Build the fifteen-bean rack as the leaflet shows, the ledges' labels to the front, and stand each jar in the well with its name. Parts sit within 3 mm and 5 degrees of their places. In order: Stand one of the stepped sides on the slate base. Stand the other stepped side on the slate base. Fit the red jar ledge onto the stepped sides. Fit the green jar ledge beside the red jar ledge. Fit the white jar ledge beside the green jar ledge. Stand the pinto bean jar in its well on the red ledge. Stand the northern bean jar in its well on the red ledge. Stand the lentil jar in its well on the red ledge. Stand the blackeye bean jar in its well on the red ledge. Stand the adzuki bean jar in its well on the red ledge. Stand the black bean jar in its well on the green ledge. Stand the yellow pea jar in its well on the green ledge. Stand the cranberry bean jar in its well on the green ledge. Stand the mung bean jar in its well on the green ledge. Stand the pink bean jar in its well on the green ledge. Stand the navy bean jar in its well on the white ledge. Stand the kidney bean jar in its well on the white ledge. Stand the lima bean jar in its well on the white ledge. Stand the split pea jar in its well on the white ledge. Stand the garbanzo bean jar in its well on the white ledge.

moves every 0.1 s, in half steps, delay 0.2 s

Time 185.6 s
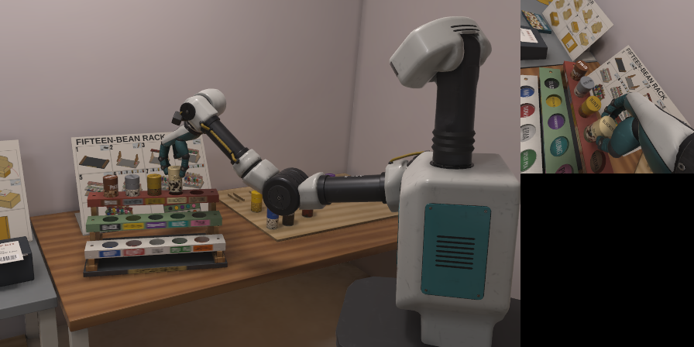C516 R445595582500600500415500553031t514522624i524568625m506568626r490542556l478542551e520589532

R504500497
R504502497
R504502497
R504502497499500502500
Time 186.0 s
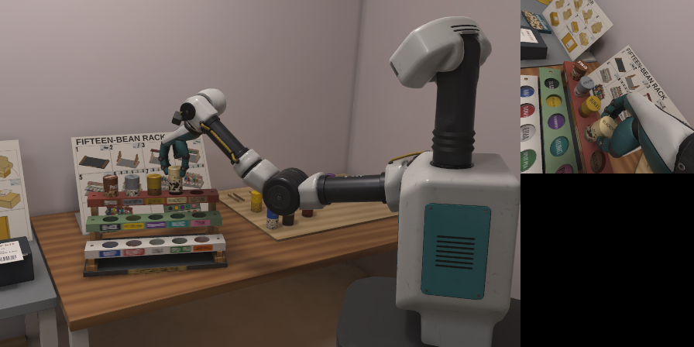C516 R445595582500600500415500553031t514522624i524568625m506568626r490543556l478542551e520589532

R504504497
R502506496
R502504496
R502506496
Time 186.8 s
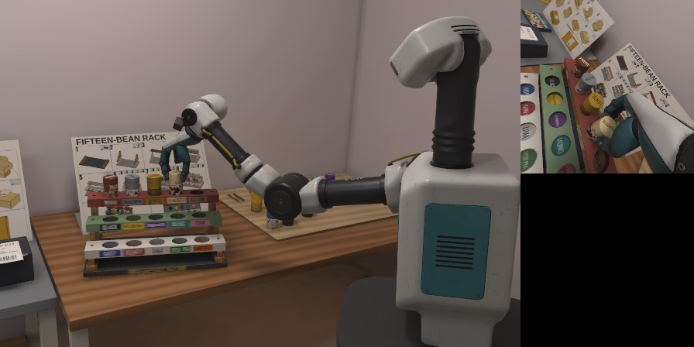C516 R445599582500600499415500553031t514522624i524568625m506568626r490543556l478542551e521592532

R501504498
R501502498
R502500496
hold
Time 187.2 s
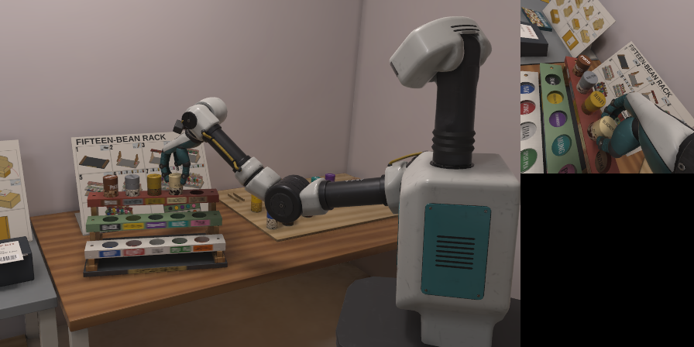C516 R445600582499600500415500553031t514522624i524568625m506568626r490543556l478542551e522593532

hold
Rt502513498i499494499m500493498
Rt500505499i500498499m500498499
Rt500499500i500501500m500501500
Rt500497500i500503500m500503500
Rt500495500i500505500m500505500
Rt501495500i500508500m500508500r500500503l501498502
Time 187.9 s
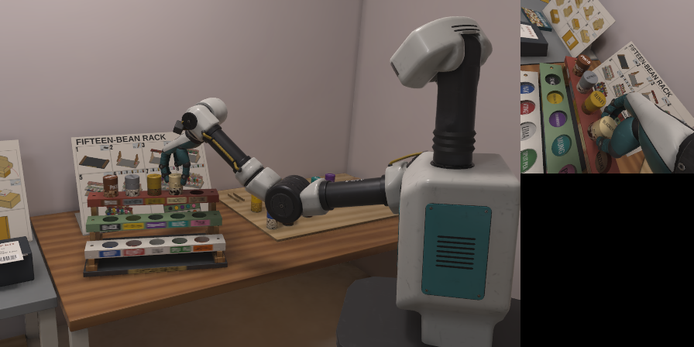C516 R445600582499600500415500553034t514520624i524569625m506569626r490543556l478542551e522594532

Rt501498500i500505500m500506500r500499503l501497503
Rt501501500m500503500r500498507l500499504
R502492496r500499503l500499503
R502476496r500500502
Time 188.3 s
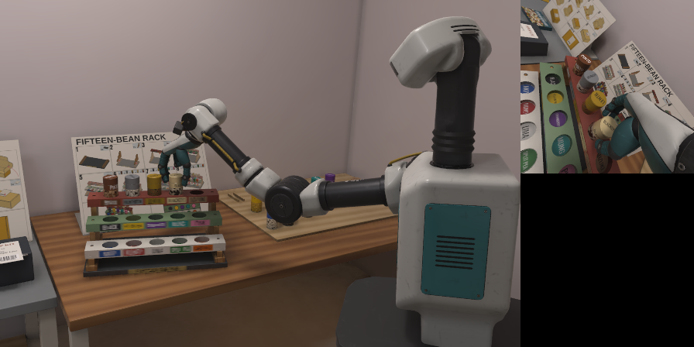C516 R445601582500600499415500553046t515516624i524576625m506577626r490542558l479539553e522594532

R501454498t500494500i500506500m501505500r500500502l500500502
R501440498t500494500l500500502
R502444496
R502462496r500500502l500500502
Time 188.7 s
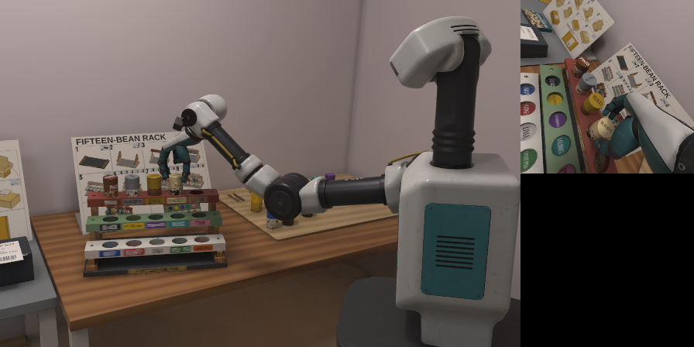C516 R445595582499600499415500553050t515514624i524579625m506579626r490541562l478539556e520589532

hold
Rr500500502l501500502
hold
Rr500499501
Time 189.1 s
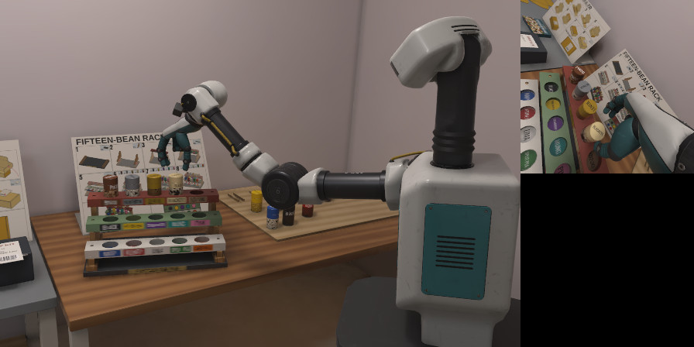C516 R445590582500600499415500553056t515511624i524582625m507582626r490541565l478539559e519585532

B500498497
B500492488
B501483475
B501474462
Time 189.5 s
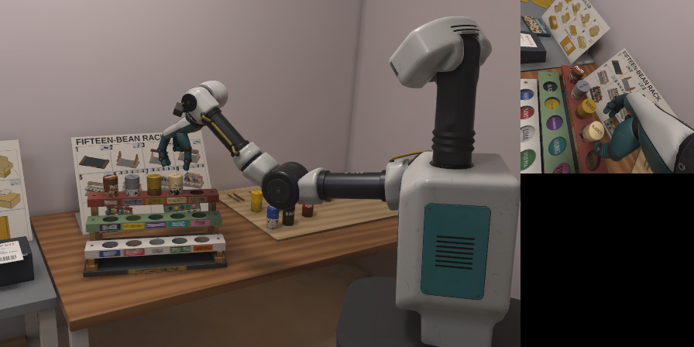C516 R447589585500600500416500554056t515511624i524582625m507582626r490540566l479539560e521585534

B501466450
B500459441
B500454433
B499451428
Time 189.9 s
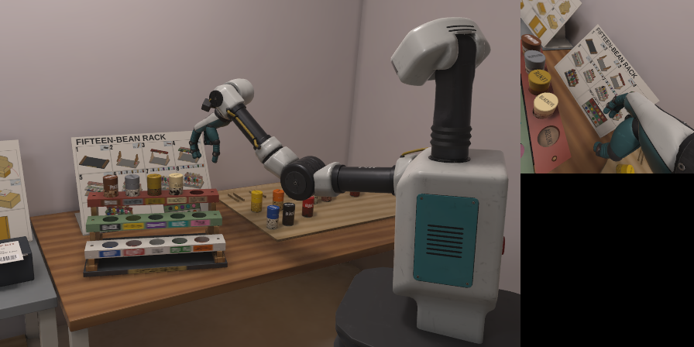C516 R472590618500600500425500566056t515511624i524582625m507582626r490540566l479539560e538585556

B499450426
B499449425
B500450427
B500454432
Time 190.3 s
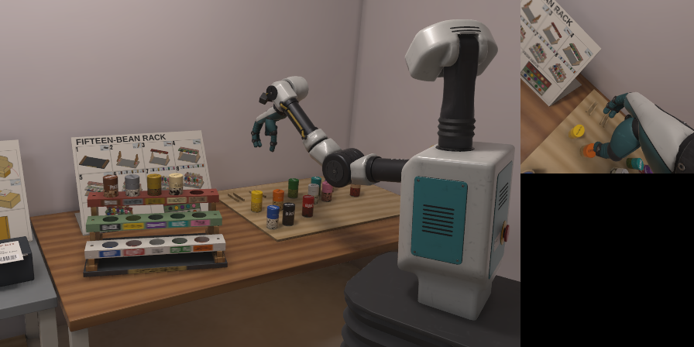C516 R520590659499600500441500581056t515511624i524582625m507582626r490540566l479539560e571586585

B500458439
R498494492 B500465448
B500472459
B500481471
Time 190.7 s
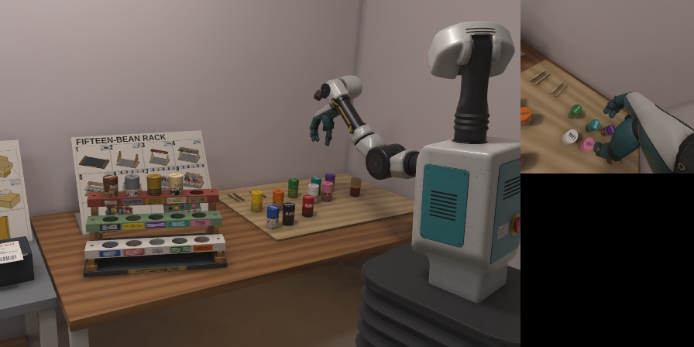C516 R567590686499600500457500590056t515511624i524582625m507582626r490540566l479539560e602585602

B501490485
hold
hold
hold
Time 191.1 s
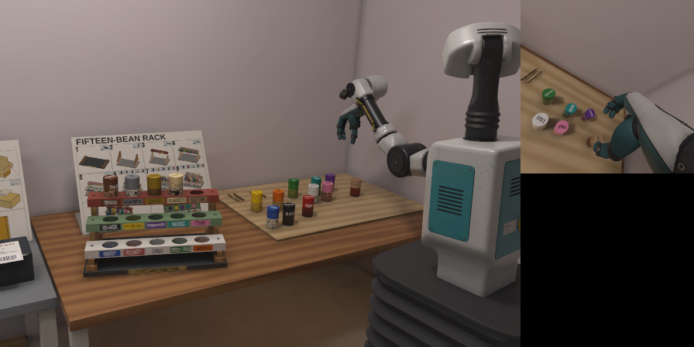C516 R581589691499600500463500593056t515511624i524582625m507582626r490540566l479539560e611585606

hold
hold
hold
hold
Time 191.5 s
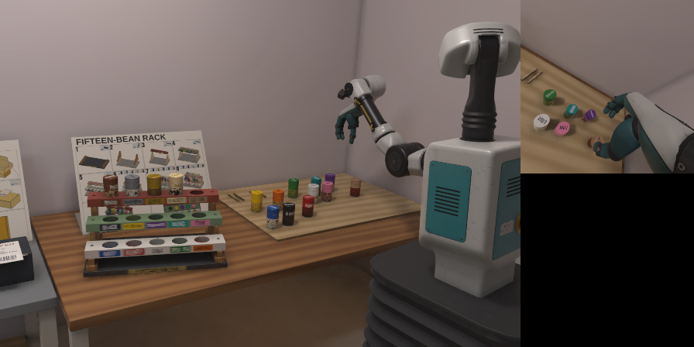C516 R581589691499600500462500593056t515511624i524582625m507582626r490540566l479539560e612585607

hold
R511518505500498500500
R524544515
R538574525500496500500
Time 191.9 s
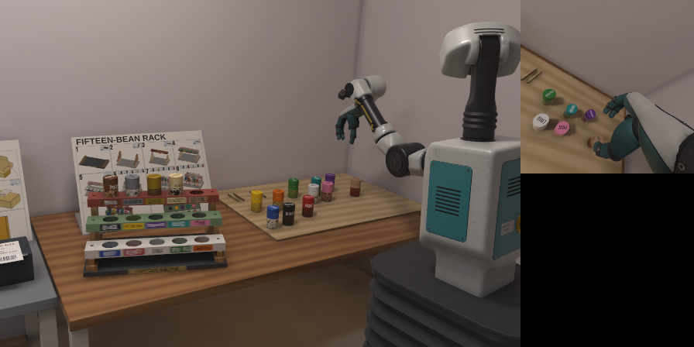C516 R581591692499600500462500592056t515511624i524582625m507582626r490540566l479539560e612586607

R543590532502494500500
R547600534502492500500
R545596532500492498500
R538578527
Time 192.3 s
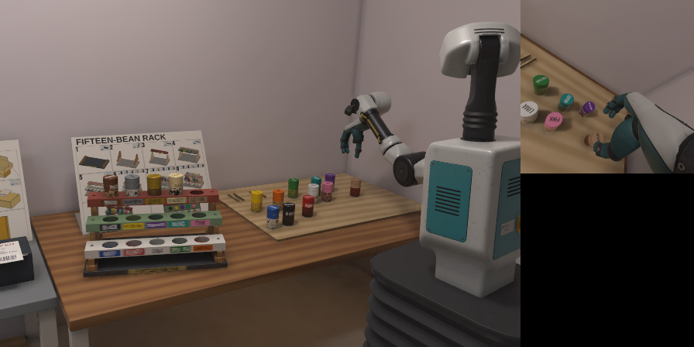C516 R590609698500600500458500591056t515511624i524582625m507582626r490540566l479539560e620595608

R527556519502498500500
R515528508
hold
hold
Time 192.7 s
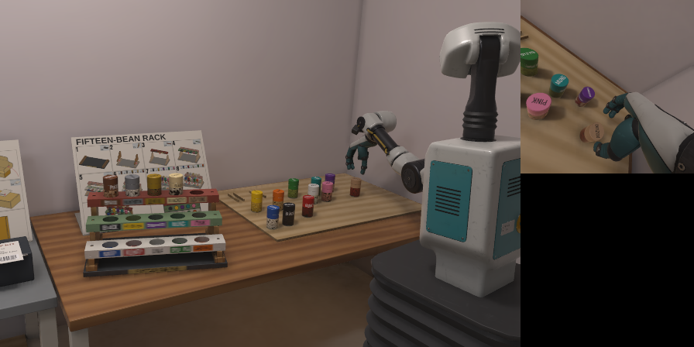C516 R596622703500600500456500590056t515511624i524582625m507582626r490540566l479539560e625598608

R499496496500500500500
hold
hold
R500512498
R502528498500498500500
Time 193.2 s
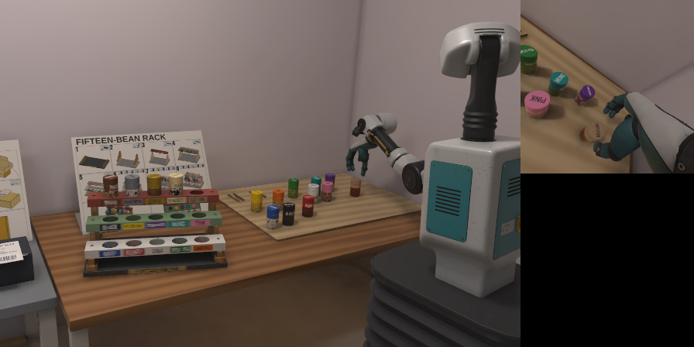C516 R596622703500600500456500590056t515511624i524582625m507582626r490540566l479539560e626598608

R501542496
R501542496t500505500i500495500m500495500
R499536496
R499520496t500505500i500495500m500495500
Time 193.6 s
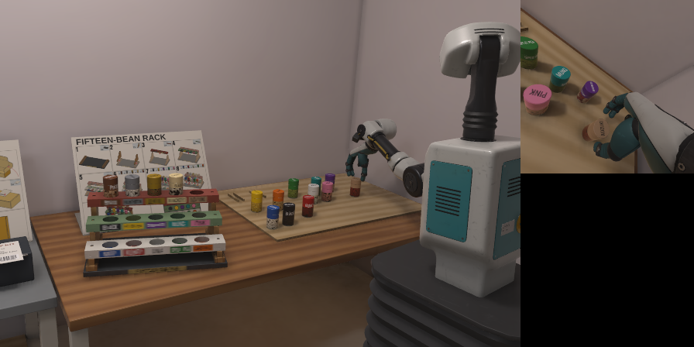C516 R596630703500600500455500589054t515512624i524581625m507581626r490540566l479539560e626601607

R499506496t500504500i500495500m500494500
Rt500504500i500495500m500494500
Rt500504500i500495500m500494500
Rt500504500i500495500m500494500
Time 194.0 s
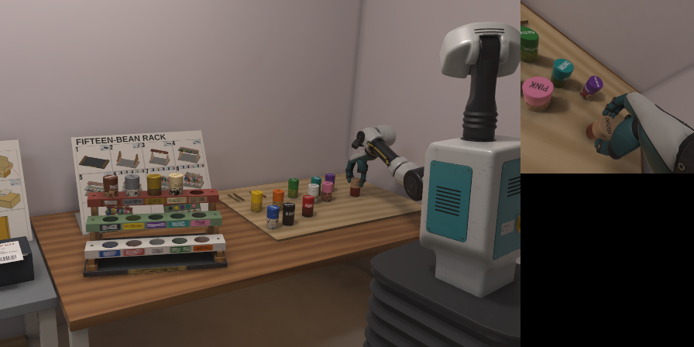C516 R596633703500600500455500589041t515518624i524574625m507573626r490540566l479539560e627603607

Rt500504500i500495500m500494500
Rt500499500i500495500m500499499
Ri500497500
Rt500507499i499498499m499496498r500500499l500500499
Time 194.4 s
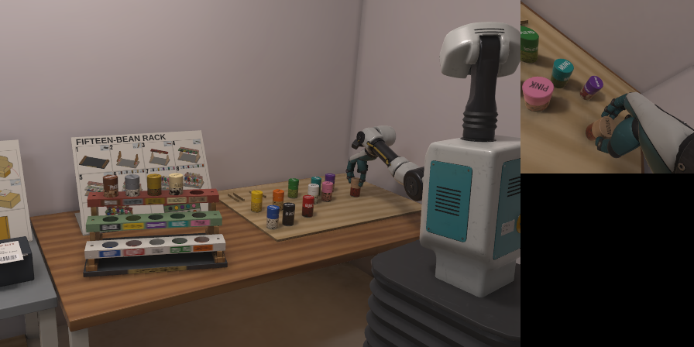C516 R596633703500600500455500589034t515519625i524569626m507569626r490540566l479539560e627603607

Rt501515497i499496498m499492498r500500497l500500497
Rt501512498i499497499m500494499
Rt501512498i499496499m500494499r500500497l501500497
R499486496t501512498i499495499r500500497l501501497
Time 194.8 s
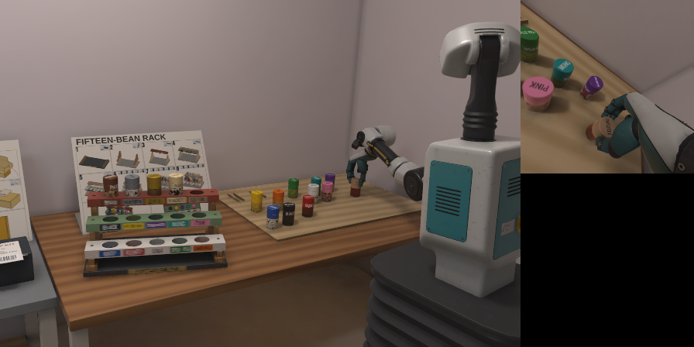C516 R596633703500600500455500589032t515521624i524568625m506568625r490540564l479539557e627603607

R499468496m500493498
R491442495r500500497l500500498
R481418491500496500500t500512498r500500497l500500498
R464406485500494500500t500514497i500494499m500492497l500500498
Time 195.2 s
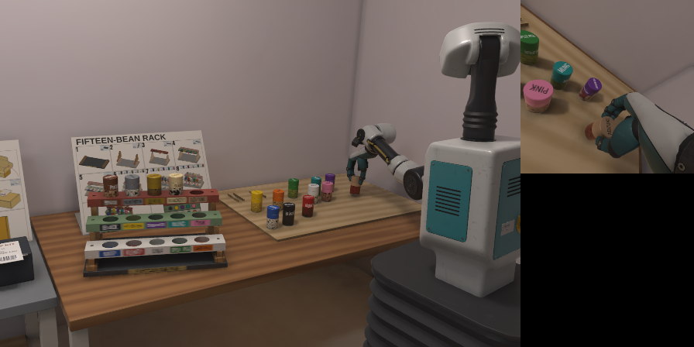C516 R596628703500600500455500590032t516521624i523569625m506568626r491540560l479540554e626601607

R449406479500492500500t500516497i499493499m500491497r499501498l500501498
R438410476500490500500t501517496i499492498
R436410476500490500500
R436410476500490500500r500501499l500501499
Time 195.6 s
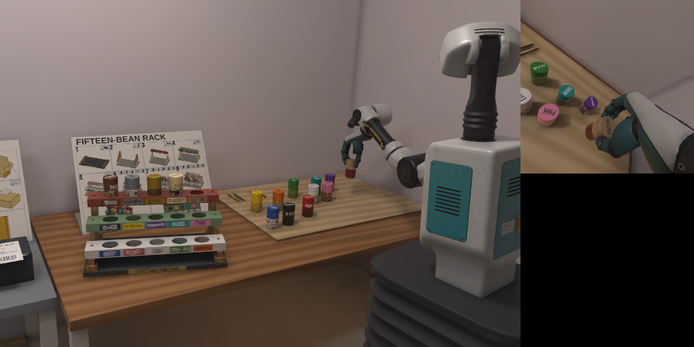C516 R586610700500600500450500587032t515521624i524568625m507568625r490540557l479541552e619591609

R436410475500490500500
R444420477500492500500
R457436482502494500500m499490496r500502499
R474462487
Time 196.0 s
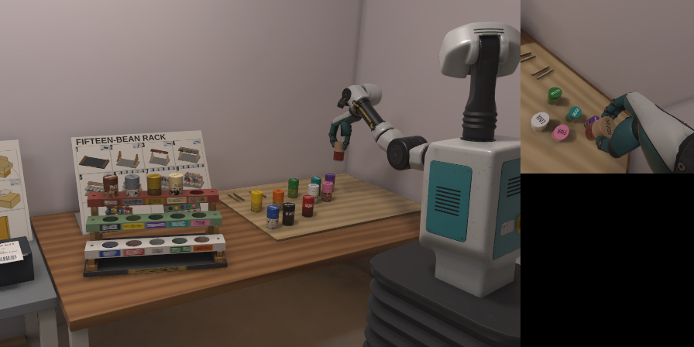C516 R573593696500600500445500583032t515521624i524568625m507568625r490541557l478542551e610577608

R489482493500498500500
hold
R501494496
hold
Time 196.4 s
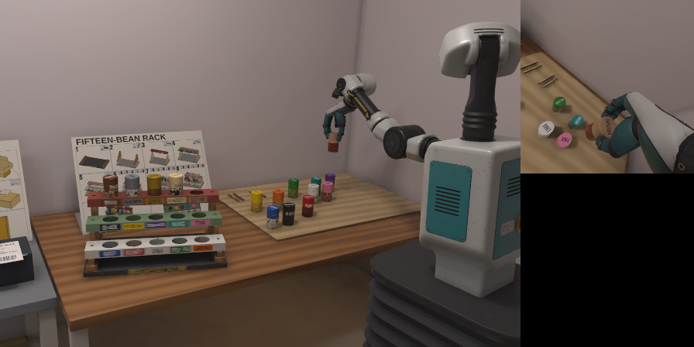C516 R570589695500600500443500582032t515521624i524568625m506567625r490543556l478542551e609572607

hold
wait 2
B499502501
B498509506
B496518513
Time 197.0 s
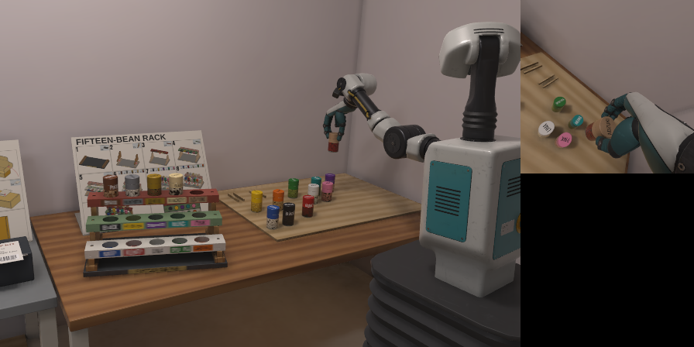C516 R570589695500600500443500582032t515521624i524568625m506567625r490543556l478542551e608572607

B493527520
B490536526
B488544532
B486549536
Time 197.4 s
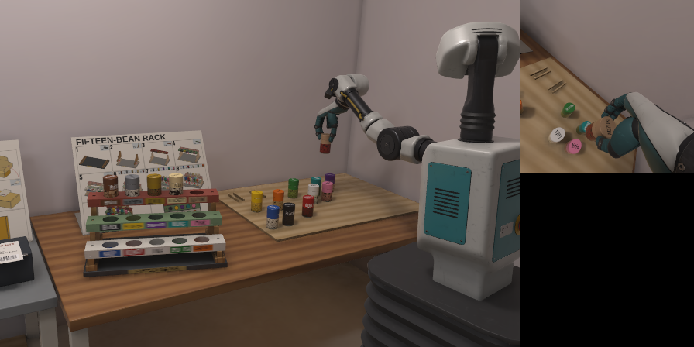C516 R555589685500600500440500580032t515521624i524568625m506567625r490543556l478542551e595572597

B484553539
B483557542
Rt500517497i499493499 B483560544
B483560544
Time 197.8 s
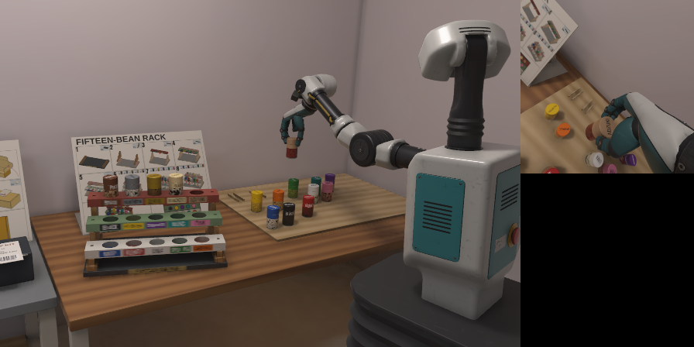C516 R522589658500600500431500572032t515521624i524568625m506567625r490543556l478542551e570572574

B483559543
B483556541
B485551538
B487544533
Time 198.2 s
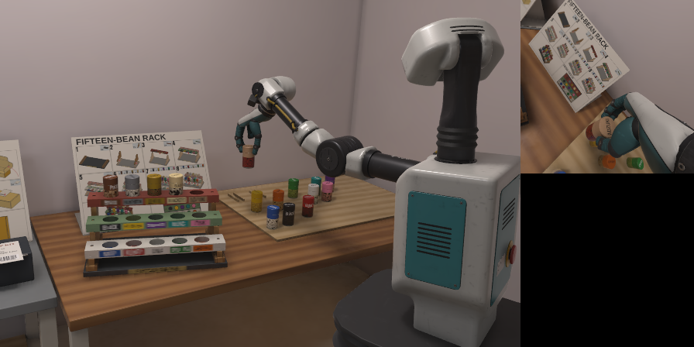C516 R486589622500600500422500563032t515521625i524568626m506567625r490543556l478542551e546572545

B489538528
B492530522
B495521516
B497512508
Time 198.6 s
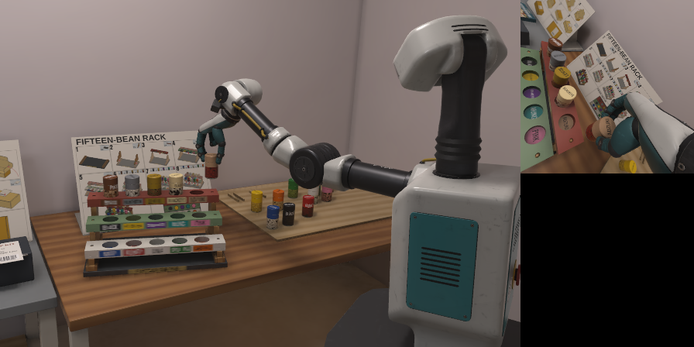C516 R464589593500600500416500555032t515521625i524568626m506567625r490543556l478542551e532572525

hold
hold
hold
hold
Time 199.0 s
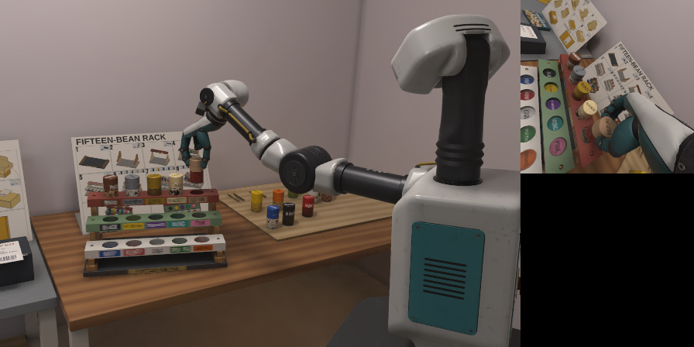C516 R459589586500600500415500553032t515521625i524568626m506567625r490543556l478542551e530572521

hold
hold
hold
hold
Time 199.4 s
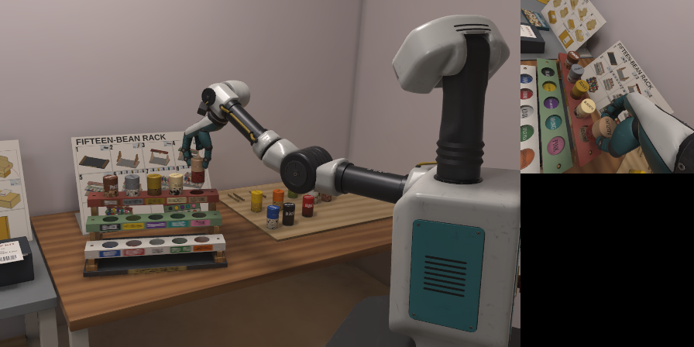C516 R459589586500600500415500553032t515521625i524568626m506567625r490543556l478542551e530572521

R501510496
R500524494
R500530492
R502522494
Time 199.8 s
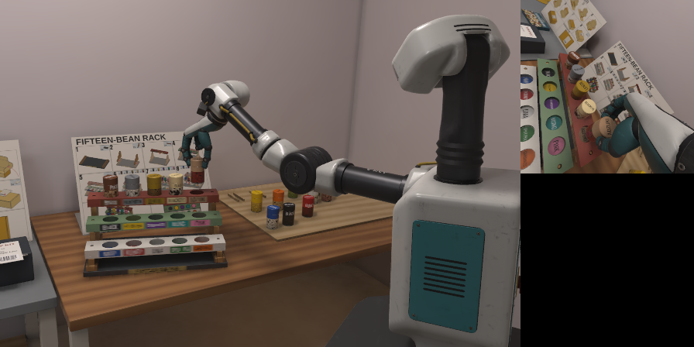C516 R459591586500600500415500553032t515521625i524568626m506567625r490543556l478542551e530574521

hold
R503500497
R503496497
hold
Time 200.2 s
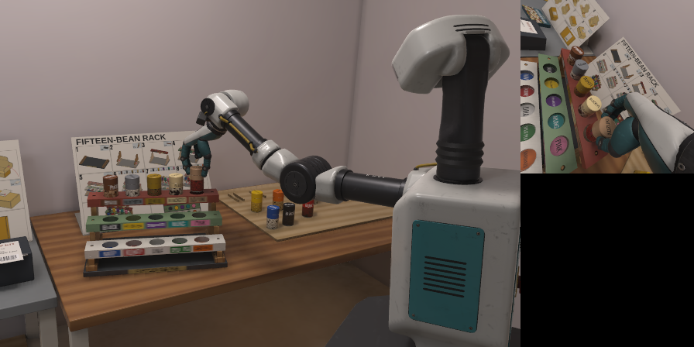C516 R459595586500600500415500553032t515521625i524568626m506567625r490543556l478542551e530578521

hold
R501496496
R499500496
R500502494
R502506494
R503506497
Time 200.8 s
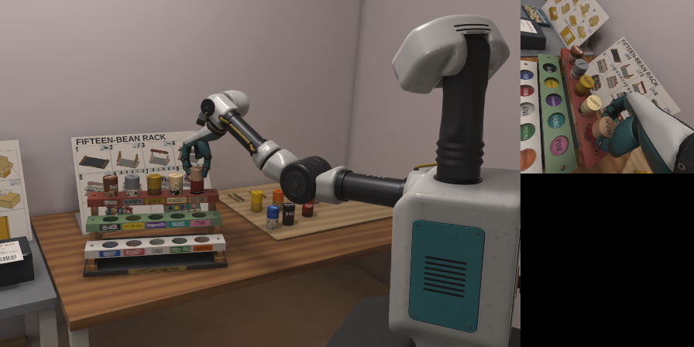C516 R459596586500600500415500553032t515521625i524568626m506567625r490543556l478542551e530578521

R503506497
R501504496
R501506496
R501506496
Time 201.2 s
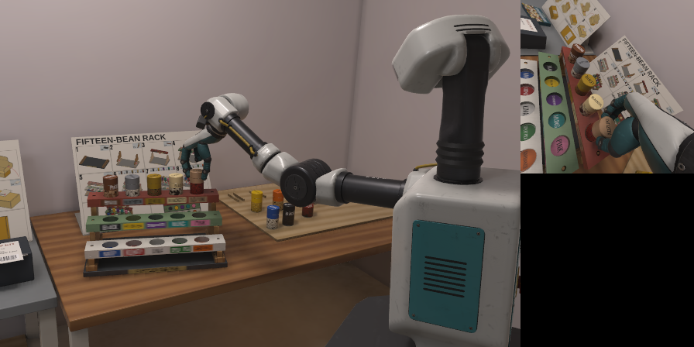C516 R459598586500600500415500553032t515521625i524568626m506567625r490543556l478542551e530580521

R501506496
R503504497
R503504497
R501502496
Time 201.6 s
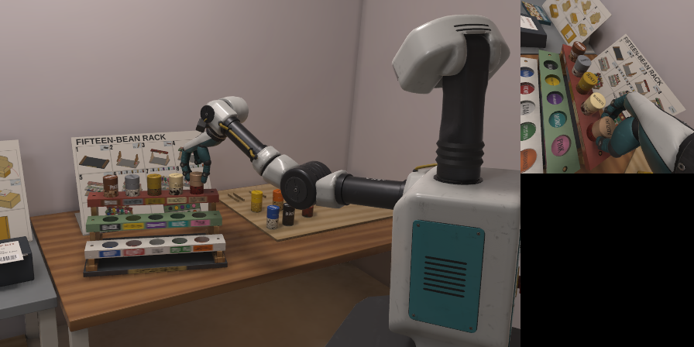C516 R459600586500600500415500553032t515521625i524568626m506567625r490543556l478542551e530581520

R501500496
hold
hold
R501500496t500509498i500497499m500495498
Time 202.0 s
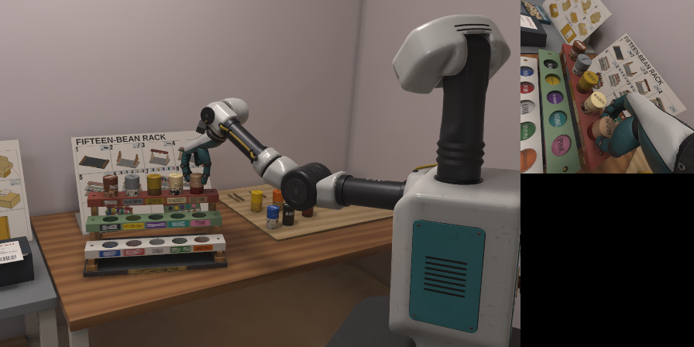C516 R459600586500600500415500553033t514520624i524568626m506568625r490543556l478542551e531582520

Rt500501500i500500501m500499500
Rt500498500i500502500m500502500
Rt500496500i500504500m500504500
Rt500494500i500509499m500508500r500499502l500499501
Rt500496500i500507500m500508500r500497503l501497503
Rt501500500m500505500r500498506l500498505
Rm500501500r500499504l500499503
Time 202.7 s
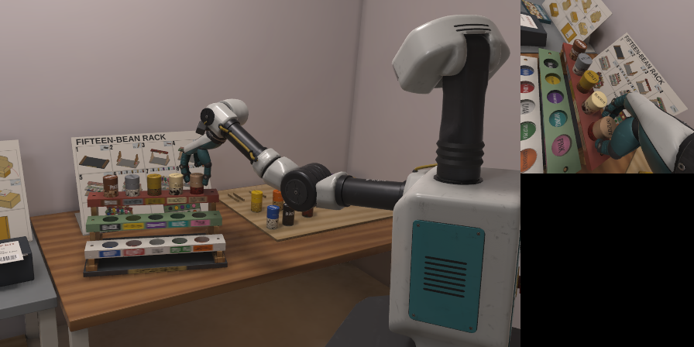C516 R459601586500600500415500553046t514515625i524576625m506575625r490541558l478540552e531582520

R501486496t501502500l500500502
R501470496r500500502l500501503
R508446500t500501500
R523428506502500499500r500500502
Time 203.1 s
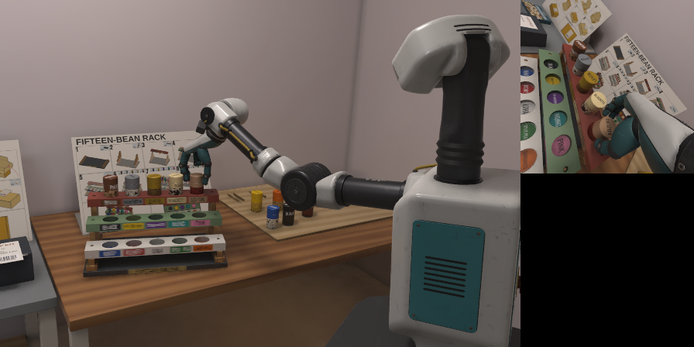C516 R459599586500600500415500553045t515517625i524577626m506576625r490540562l478539556e530580520

R545440519505500497500t500495500i500505500m500506500r500500502l501500501
R568482531505500495500r500500502
R584524542505500495500t500495500r500500502
R589542546507502496500l500499501
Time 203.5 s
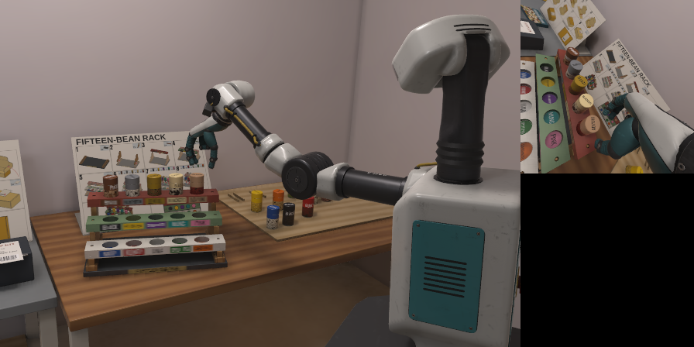C516 R467589590502600503415500553052t515514625i524580626m506581625r490540565l479540559e532578524

R587544545508502494500
R584544540508500494500
R584542540508500494500
R584544540508500494500
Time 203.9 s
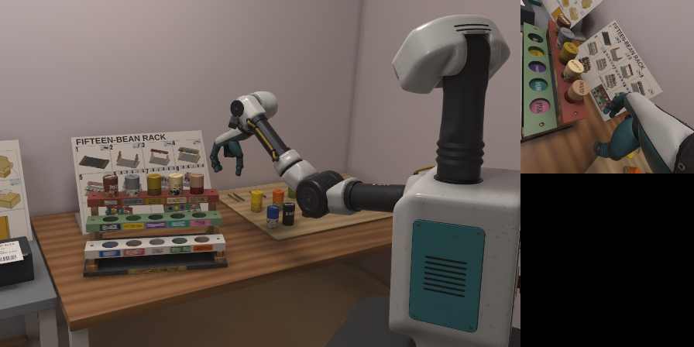C516 R485599600505600508416500554055t515512625i524582626m506582625r490540566l478539559e543592531

R586544543508502494500
R587544545507502496500
R586544543507500496500
R586544543508500494500
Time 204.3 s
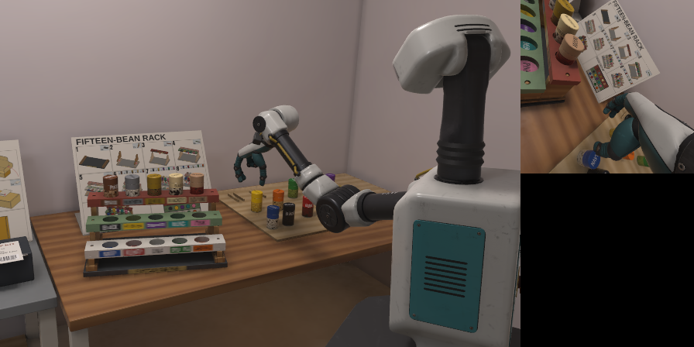C516 R502608610509599513416500555055t515511625i524582626m506582625r490540566l478539559e557601536

R586544543508502494500
R584542542507502496500
R575538535507500496500
R557526526505500497500
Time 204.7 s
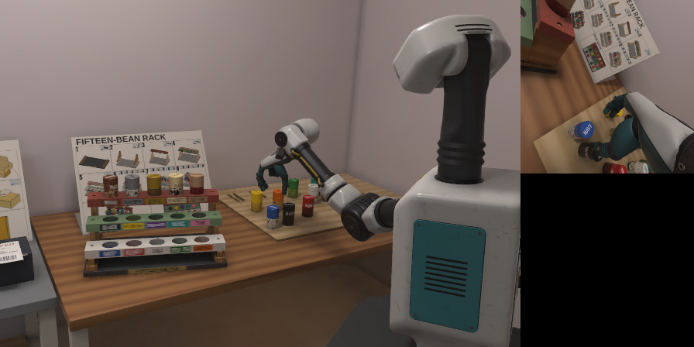C516 R520618619513597519417501555056t515511625i524582626m506582625r490540566l478539559e574607541

R535514516505500497500
R515504506502500499500
hold
hold
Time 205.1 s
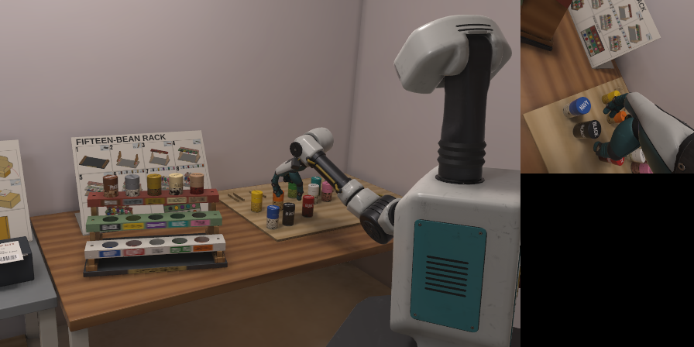C516 R528623624515597522416500555056t515511625i524582626m506582625r490540566l478539559e582608542

R501496496
hold
R501504496
R501518496
R501534496500502500500
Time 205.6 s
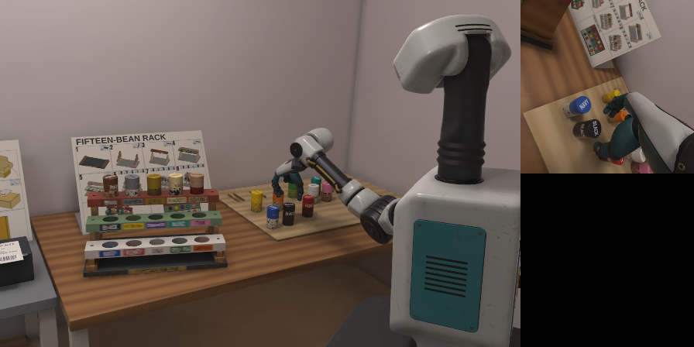C516 R528623624515597521416500555056t515511625i524582626m506582625r490540566l478539559e583608542

R501542496
R501538496t500505500i500495500m500495500
R501526496
R501512496t500505500i500495500m500495500
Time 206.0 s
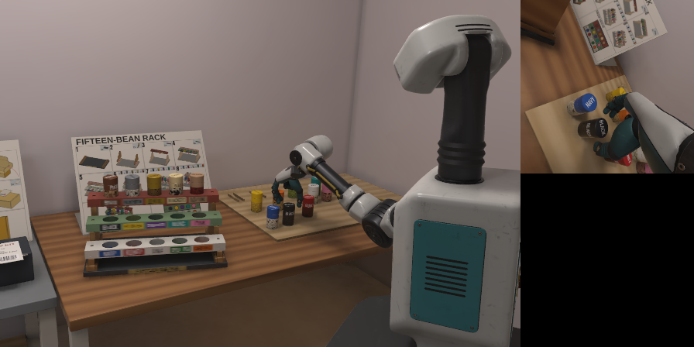C516 R528630624515597521417501556055t515512625i524582626m506582625r490540566l478539559e584612540

Rt500504500i500494500m500495500
Rt500504500i500494500m500495500
R501496498t500504500i500494500m500495500
Rt500504500i500493500m500495500
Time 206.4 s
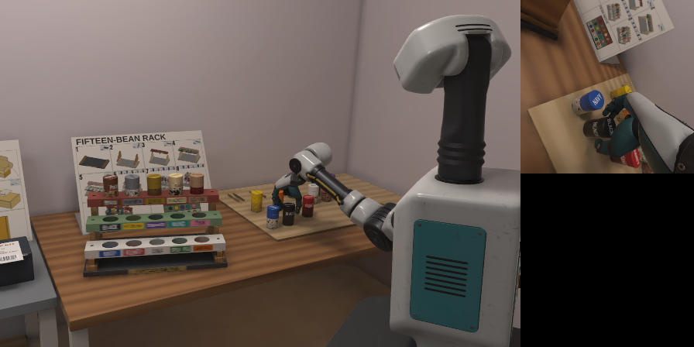C516 R528633624515597521417501556042t515517625i524574626m506575625r490540566l478539559e585612540

Rt500505500i500493500m500495500
Rt500500499i500499499m500495500
Rt500502499i500497499m501500500
Rt501510498i499494498m500498499r500500499l500500499
